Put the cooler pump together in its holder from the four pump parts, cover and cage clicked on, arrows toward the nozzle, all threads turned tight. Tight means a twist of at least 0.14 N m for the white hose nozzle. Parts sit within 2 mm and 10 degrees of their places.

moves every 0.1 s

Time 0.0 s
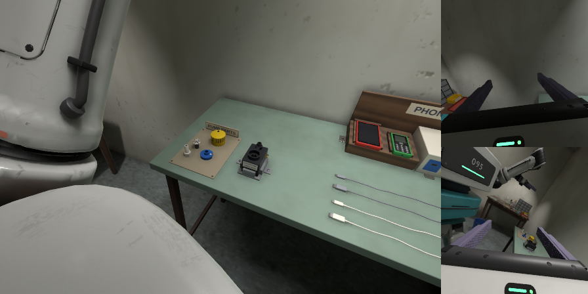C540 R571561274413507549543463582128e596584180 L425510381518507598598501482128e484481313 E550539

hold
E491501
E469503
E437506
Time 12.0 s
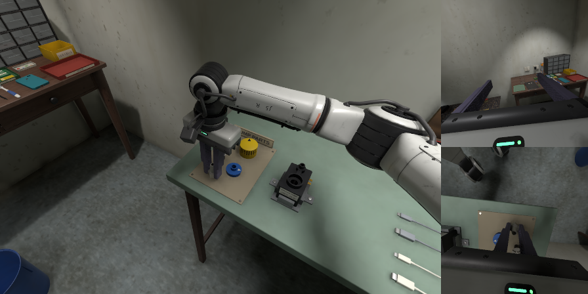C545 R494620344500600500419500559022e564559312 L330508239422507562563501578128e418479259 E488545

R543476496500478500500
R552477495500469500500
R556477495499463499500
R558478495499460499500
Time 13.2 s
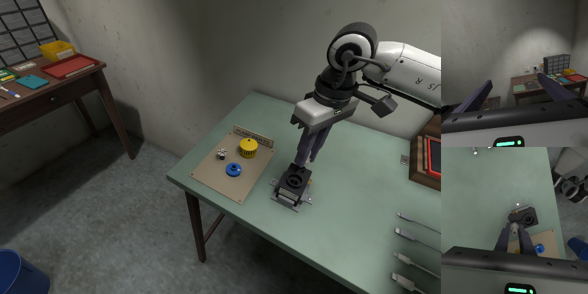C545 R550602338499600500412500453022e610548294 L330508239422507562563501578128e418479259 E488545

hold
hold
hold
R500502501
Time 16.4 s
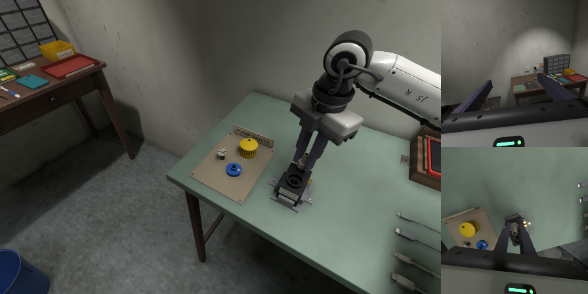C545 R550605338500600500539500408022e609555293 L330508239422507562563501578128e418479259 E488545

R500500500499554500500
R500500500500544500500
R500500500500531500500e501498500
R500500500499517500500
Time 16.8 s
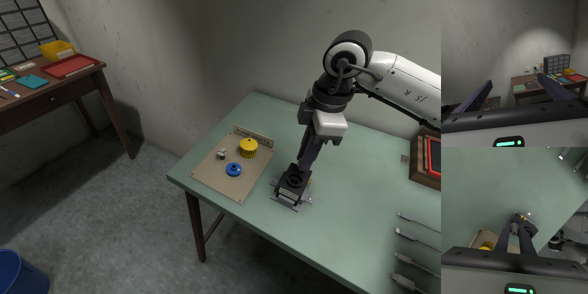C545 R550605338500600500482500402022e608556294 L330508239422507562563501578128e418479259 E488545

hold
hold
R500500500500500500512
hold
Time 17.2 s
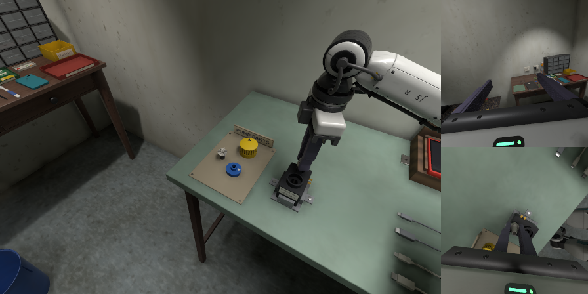C545 R550605338500600500480500402022e608555294 L330507239422507562563501578128e418479259 E488545

hold
hold
R500500500500496500500
R500500500500480500500
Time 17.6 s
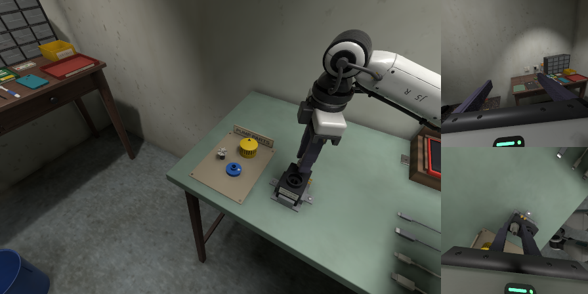C545 R550605338500600500482500402034e608555294 L330507239422507562563501578128e418479259 E488545

R500500500500462500500
R500500500500451500500
R500500500500446500500
R500500500500445500500
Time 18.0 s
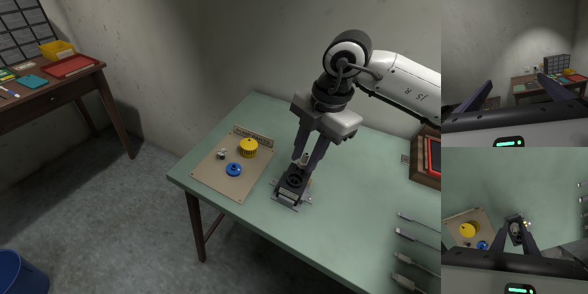C545 R550605338500600500556500417034e609555294 L330507239422507562563501578128e418479259 E488545

R500500500500445500500
R500500500500444500500
R500500500500444500500
R500500500500445500500
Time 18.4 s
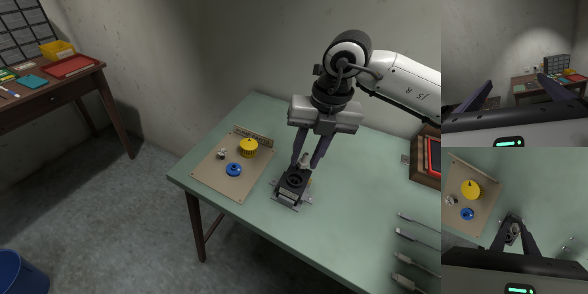C545 R550605338500600500599500486034e609554294 L330508239422507562563501578128e418479259 E488545

R500500500500445500500
R500500500499444500500
R500500500499444500500
R500500500500444501500
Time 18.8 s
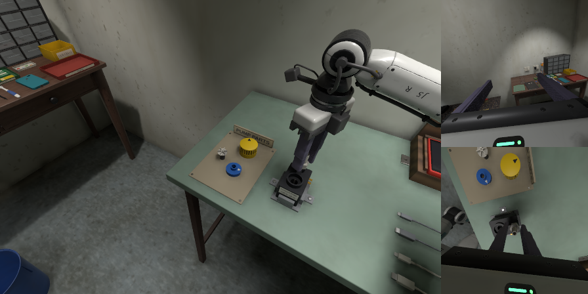C545 R550605338500600500577500564034e609553294 L330508239422507562563501578128e418479259 E488545

R500500500500445501500
R500500500500445500500
R500500500500444500500
R500500500500444500500
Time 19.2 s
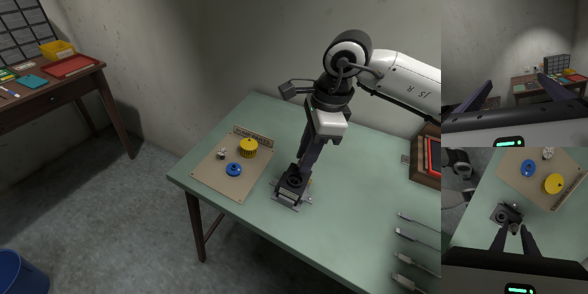C545 R551605338500600500515500599034e609552294 L330508239422507562563501578128e418479259 E488545

R500500500500445500500
R500500500500445500500e501495500
R500500500500444500500
R500500500500444500500
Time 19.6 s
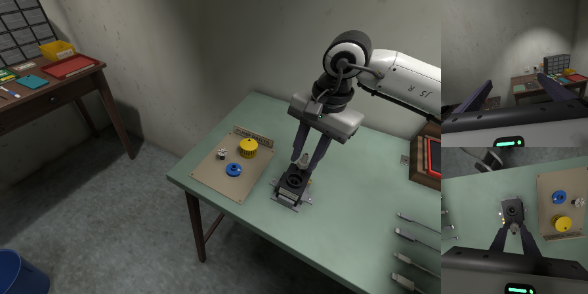C545 R550605338500600500429500570034e610551294 L330508239422507562563501578128e418479259 E488545

R500500500500445500500
R500500500500445500500
R500500500500445500500
R500500500499451500500
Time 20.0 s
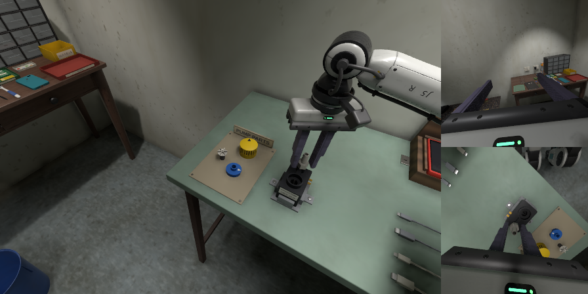C545 R550605338500600500400500496034e610551294 L330508239422507562563501578128e418479259 E488545

R500500500500461500500
R500500500500477500500
hold
R500500500500499500500
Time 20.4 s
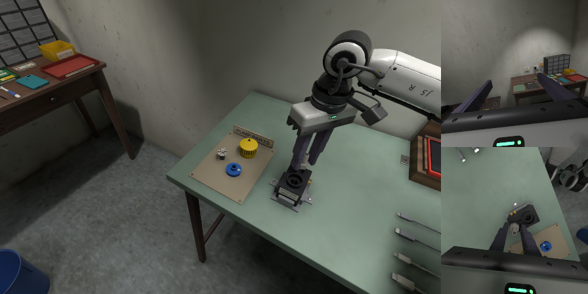C545 R550605338500600500405500468034e610550294 L330508239422507562563501578128e418479259 E488545

R500500500500500500466
hold
hold
hold
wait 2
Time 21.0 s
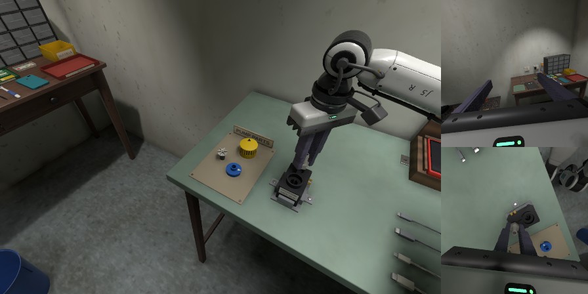C545 R551605338500600500405500468022e610550294 L330508239422507562563501578128e418479259 E488545

R500500500500503500500
R500500500500520500500
R500500500500538500500
R500500500500549500500
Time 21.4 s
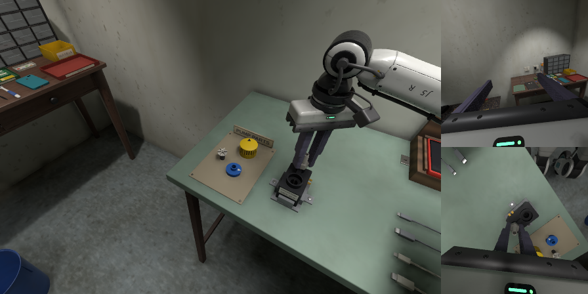C545 R551605338500600500400500497022e610551294 L330508239422507562563501578128e418479259 E488545

R500500500500554500500
R500500500500555500500
R500500500500555500500e499499501
R500500500500556500500
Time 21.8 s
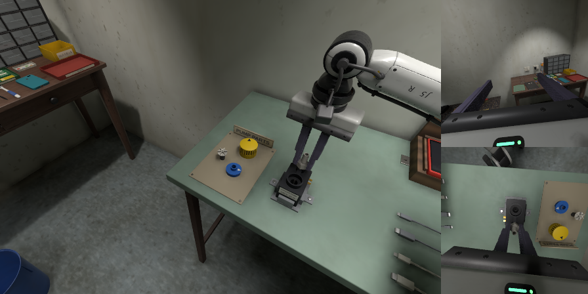C545 R551605338500600500429500570022e610551294 L330508239422507562563501578128e418479259 E488545

R500500500500556500500
R500500500500556500500
R500500500500556500500
R499500500500555500500
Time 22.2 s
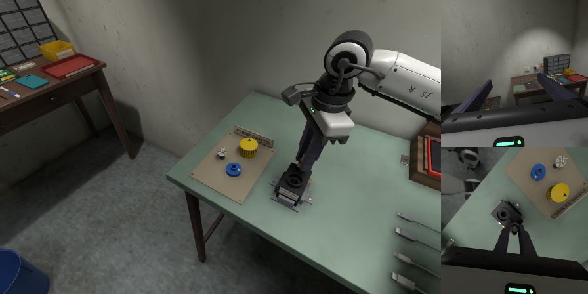C545 R551605338500600500505500600022e610552293 L330508239422507562563501578128e418479259 E488545

R499500500500555500500
R500500500500556500500
R500500500500556500500
R500500500500556500500
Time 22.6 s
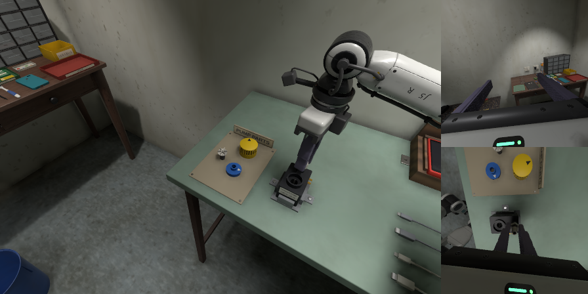C545 R551605338500600500577500563022e609553293 L330508239422507562563501578128e418479259 E488545

R500500500500555500500e499499501
R500500500500555500500
R500500500500556500500
R500500500500556500500
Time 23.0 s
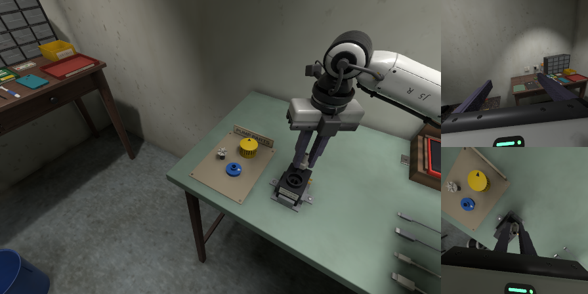C545 R551605338500600500599500485022e609554293 L330508239422507562563501578128e418479259 E488545

R500500500500556500500
R500500500500556500500
R500500500500555500500
R500500500500555500500
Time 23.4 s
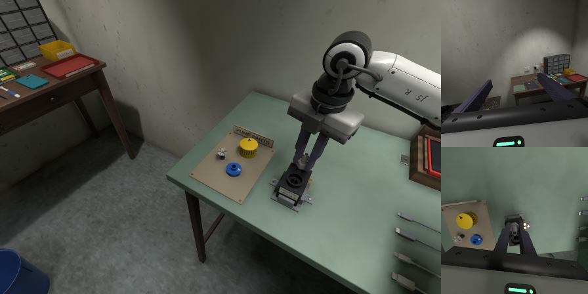C545 R550605338500600500564500423022e609555294 L330508239422507562563501578128e418479259 E488545

R500500500500555500500
R500500500500549500500
R500500500500540500512
R500500500500523500500
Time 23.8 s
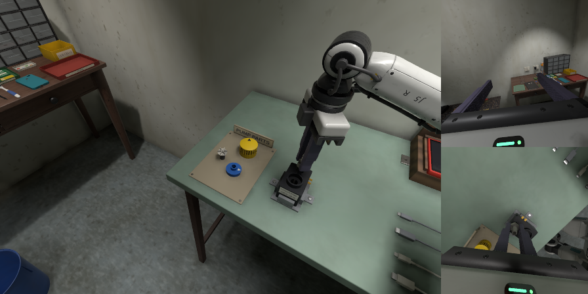C545 R550605338500600500487500401022e608556294 L330508239422507562563501578128e418479259 E488545

R500500500500508500500
hold
hold
hold
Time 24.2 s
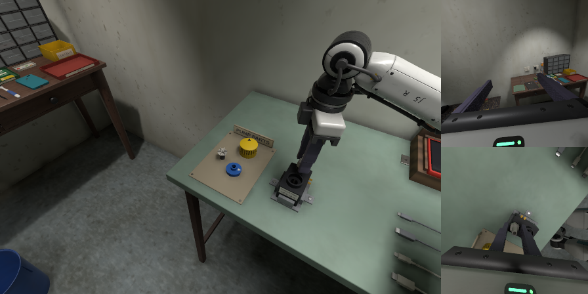C545 R550605338500600500480500402034e608557294 L330508239422507562563501578128e418479259 E488545

hold
hold
R500500500500480500500
R500500500500460500500
R500500500500450500500e502494500
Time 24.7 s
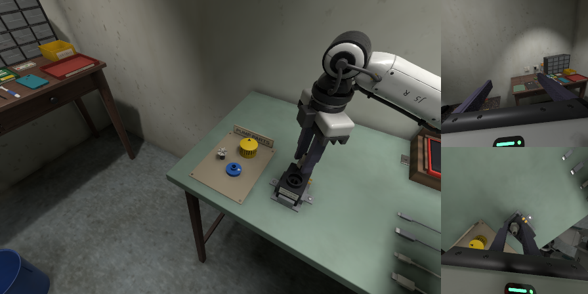C545 R550605338500600500518500402034e608556294 L330508239422507562563501578128e418479259 E488545

R500500500500446500500
R500500500500445500500
R500500500500445500500
R500500500500444500500
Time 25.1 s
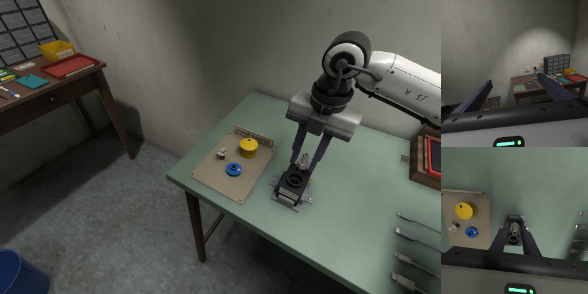C545 R550605338500600500585500447034e609554294 L330508239422507562563501578128e418479259 E488545

R500500500500444500500
R500499500500445500500
R500499500500445500500
R500500500499444500500
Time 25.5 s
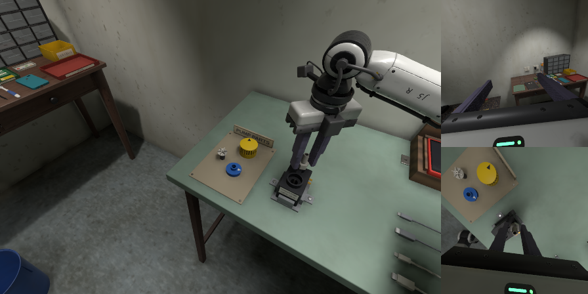C545 R550605338500600500599500517034e609553294 L330508239422507562563501578128e418479259 E488545

R500500500499444500500
R500500500500444501500
R500500500500445501500
R501500500500445500500
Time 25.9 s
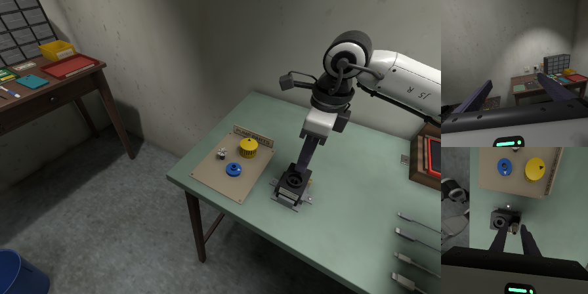C545 R550605338500600500545500589034e609553294 L330508239422507562563501578128e418479259 E488545

R500500500500444500500
R500500500500444500500
R500500500500445500500
R500500500500445500500
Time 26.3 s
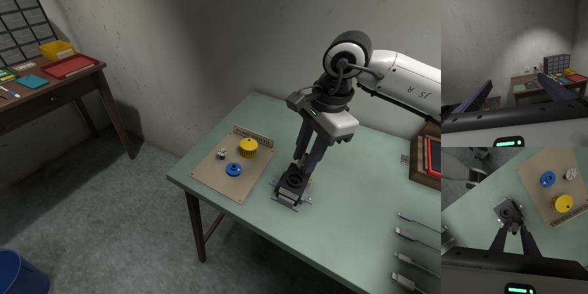C545 R551605338500600500474500596034e609552294 L330508239422507562563501578128e418479259 E488545

R500500500500444500500e501495500
R500500500500444500500
R500499500500445500500
R500499500500445500500
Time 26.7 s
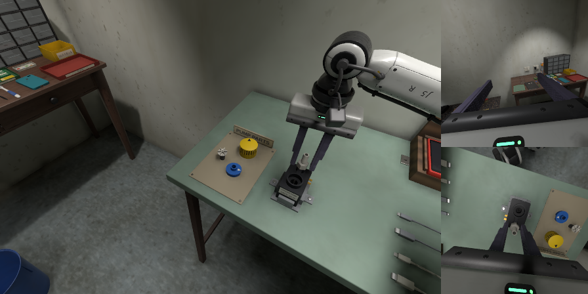C545 R550605338500600500407500536034e610551293 L330508239422507562563501578128e418479259 E488545

R500500500500445500500
R500500500500451500500
R500500500500460500500
R500500500500477500500
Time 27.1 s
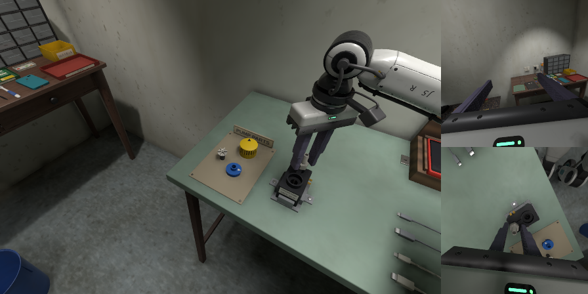C545 R550605338500600500403500475034e610550293 L330508239422507562563501578128e418479259 E488545

hold
hold
R500500500500500500466
hold
hold
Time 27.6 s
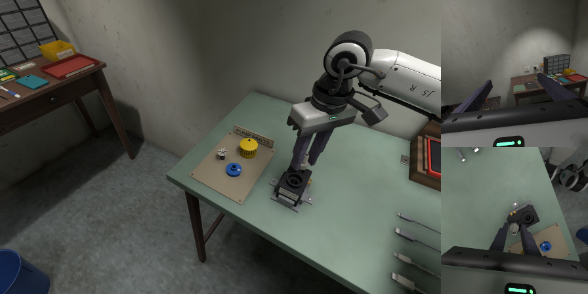C545 R550605338500600500405500468026e610550293 L330508239422507562563501578128e418479259 E488545

hold
R500500500500504500500
R500500500500520500500
R500500500500538500500
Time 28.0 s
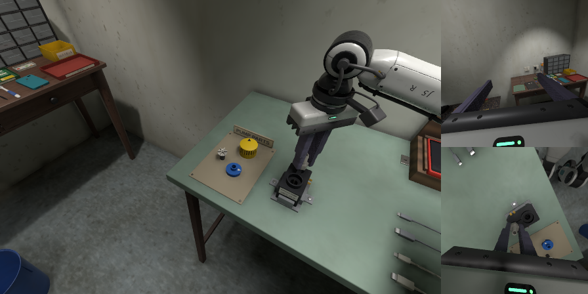C545 R550605338500600500403500474022e610550293 L330508239422507562563501578128e418479259 E488545

R500500500500549500500
R500500500499553500500
R500500500499555500500
R500500500500556500500
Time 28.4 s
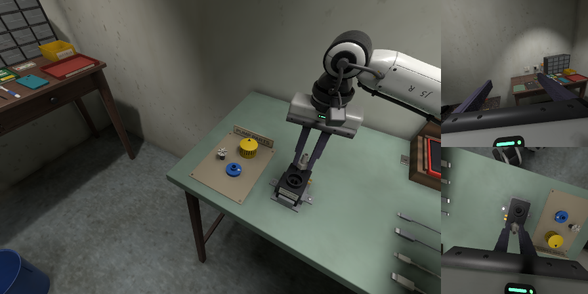C545 R550605338500600500416500555022e610551294 L330508239422507562563501578128e418479259 E488545

R500500500500556500500e501497500
R500500500500556500500
R500500500500556500500
R500500500500555500500
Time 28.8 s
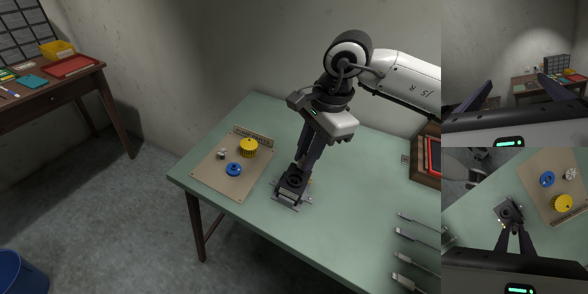C545 R550605338500600500485500599022e610551294 L330507239422507562563501578128e418479259 E488545

R500500500500555500500
R500500500500556500500
R500500500500556500500
R500500500500555500500
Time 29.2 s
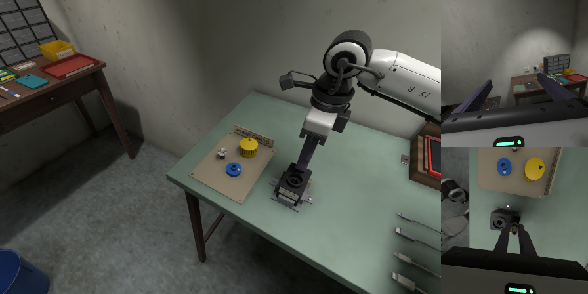C545 R551605338500600500554500584022e609552294 L330507239422507562563501578128e418479259 E488545

R500500500500555500500
R500500500500556500500
R500500500500556500500
R500500500500556500500
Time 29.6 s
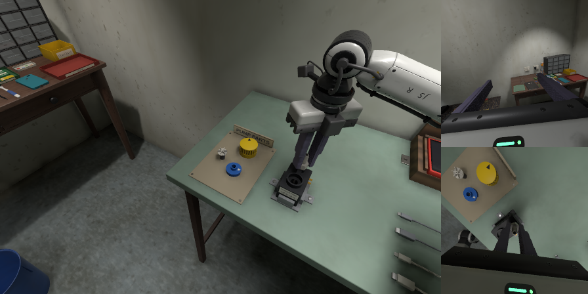C545 R550605338500600500599500516022e609553294 L330507239422507562563501578128e418479259 E488545

R500500500500556500500
R500500500500555500500
R500500500500555500500
R500500500500556500500
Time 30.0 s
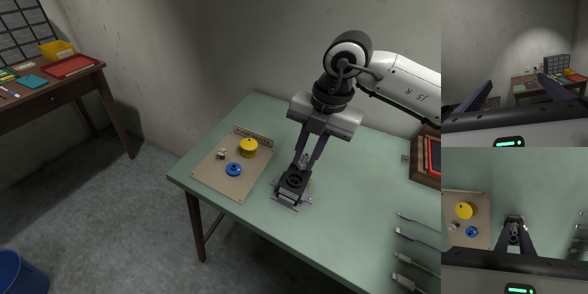C545 R550605338500600500579500438022e609555294 L330507239422507562563501578128e418479259 E488545

R500500500500556500500
R500500500500554500500
R500500500500548500500e500499500
R500500500500540500512
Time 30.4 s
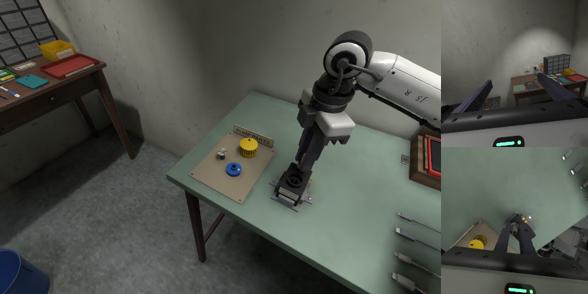C545 R551605338500600500501500400022e609556293 L330507239422507562563501578128e418479259 E488545

R500500500500524500500
hold
hold
hold
hold
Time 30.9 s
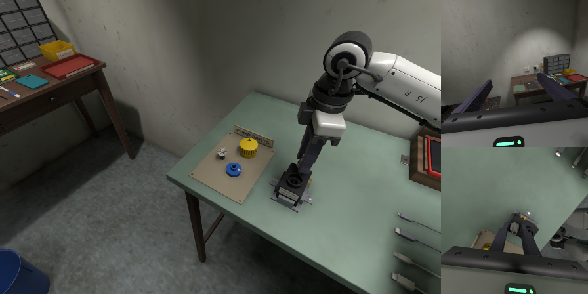C545 R551605338500600500480500402034e609556293 L330508239422507562563501578128e418479259 E488545

R500500500500480500500
R500500500500460500500
R500500500500450500500
R500500500500446500500
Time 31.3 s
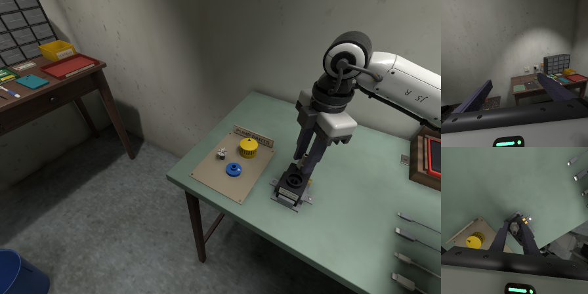C545 R550605338500600500528500404034e609555293 L330508239422507562563501578128e418479259 E488545

R500500500500445500500
R500500500500445500500
R500500500500444500500
R500500500500444500500
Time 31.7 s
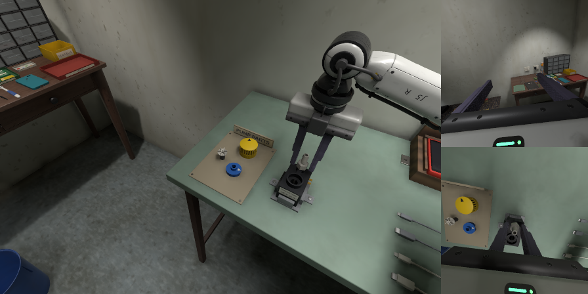C545 R550605338500600500585500447034e609554294 L330508239422507562563501578128e418479259 E488545

R500500500500445500500
R500500500500445501500
R500500500500444501500
R500500500500444500500
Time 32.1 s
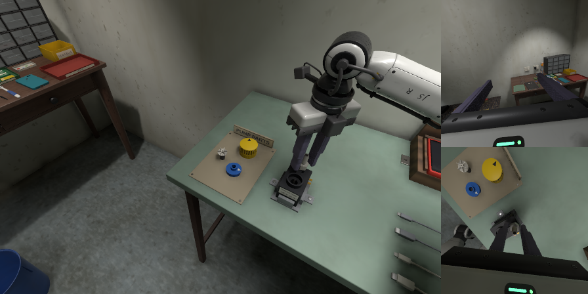C545 R551605338500600500593500537034e609553293 L330508239422507562563501578128e418479259 E488545

R500500500500444500500
R500500500500445500500
R500500500500445500500
R500500500500444500500
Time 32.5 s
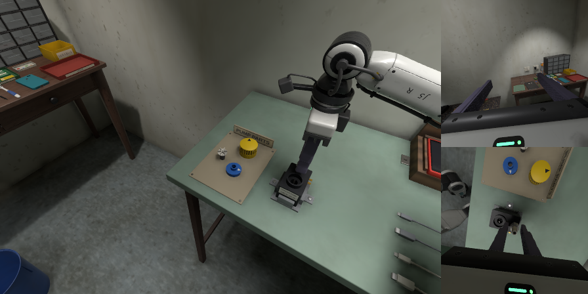C545 R550605338500600500535500594034e609553294 L330508239422507562563501578128e418479259 E488545

R500500501500444500500e502493500
R500500501500445500500
R500499500500445500500
R500500499499444500500
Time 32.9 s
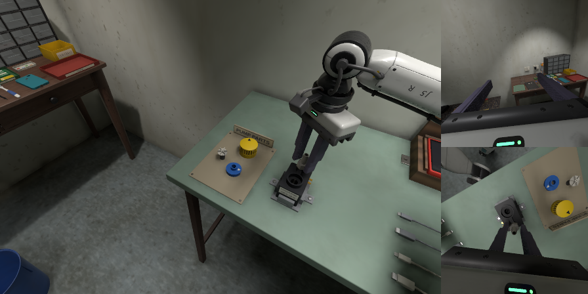C545 R551605338500600500454500589034e610551294 L330507239422507562563501578128e418479259 E488545

R500500500499444500500
R500500500500445500500
R500500500500445500500
R500500500500446500500
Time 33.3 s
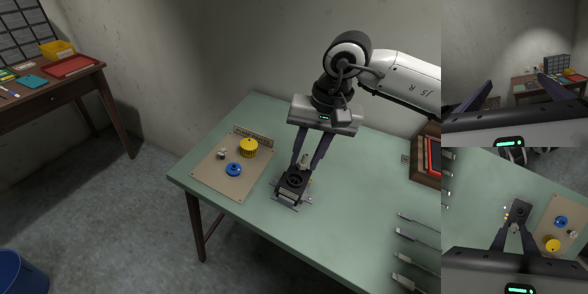C545 R551605338500600500403500526034e610550294 L330507239422507562563501578128e418479259 E488545

R500500500500451500500
R500500500500460500500
R500500500500477500500
R500500500500492500500
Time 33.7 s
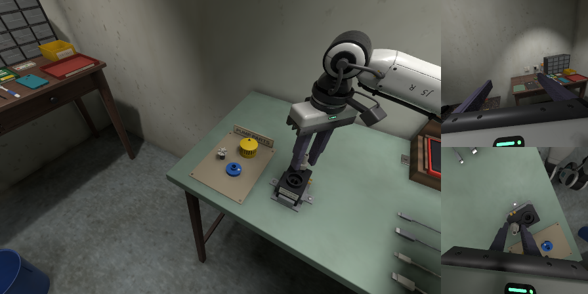C545 R550605338500600500405500469034e610550294 L330507239422507562563501578128e418479259 E488545

hold
R500500500500500500466
hold
hold
hold
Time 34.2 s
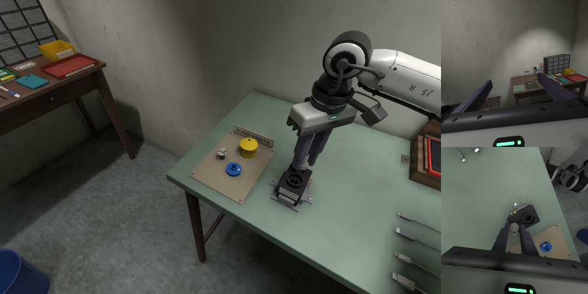C545 R550605338500600500405500468028e610550294 L330507239422507562563501578128e418479259 E488545

hold
hold
R500500500500504500500
R500500500500520500500
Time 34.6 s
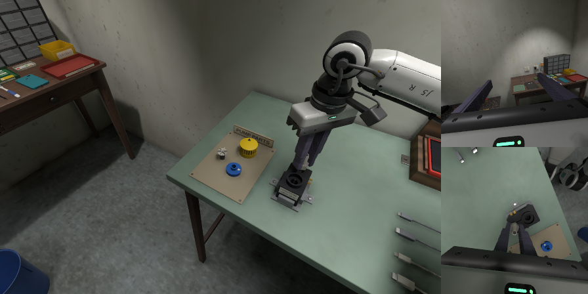C545 R550605338500600500403500474022e610550294 L330507239422507562563501578128e418479259 E488545

R500500500500538500500
R500500500500549500500
R500500500500554500500
R500500500500555500500
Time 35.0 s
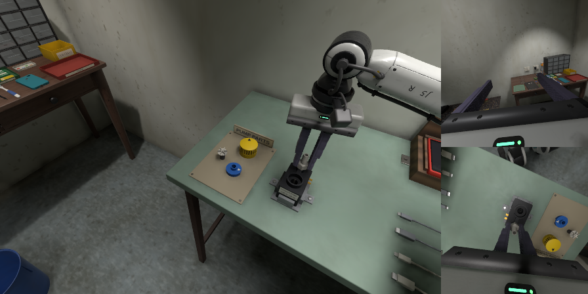C545 R550605338500600500411500546022e610551294 L330507239422507562563501578128e418479259 E488545

R500500500500555500500
R500500500500556500500
R500500500500556500500
R500500500500555500500e500499500
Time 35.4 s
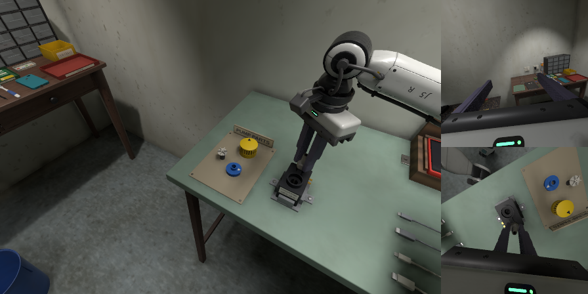C545 R551605338500600500474500597022e610552293 L330507239422507562563501578128e418479259 E488545

R500500500500555500500
R500500500500556500500
R500500500500556500500
R500500500500556500500
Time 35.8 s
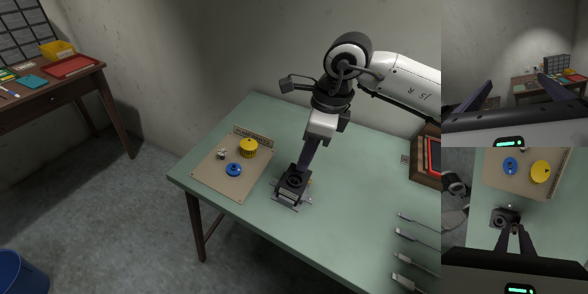C545 R551606338500600500554500584022e610552293 L330508239422507562563501578128e418479259 E488545

R500500500500556500500
R500500500500555500500
R500500500500555500500
R500500500500556500500
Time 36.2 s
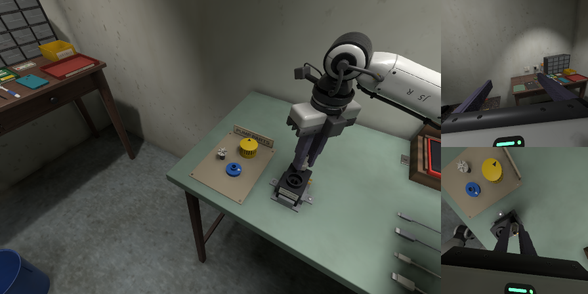C545 R551606338500600500599500517022e609554293 L330508239422507562563501578128e418479259 E488545

R500500500500556500500
R500500500499556500500e499499501
R500500500499555500500
R500500500500555500500
